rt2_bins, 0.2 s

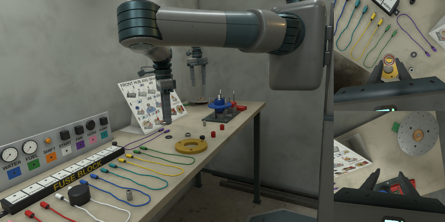R 631 -310 183, 0 0 -100, -50 -86 1, 69. L 469 303 134, 0 1 -100, 71 -70 0, 45. Base. Camera -67 1048 394, 57 -79 -24, -82 -56 -9

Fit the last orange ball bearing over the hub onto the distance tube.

0 128 128 128 128 128 128 118 126 89 132 128 128 128 186 128 128 128
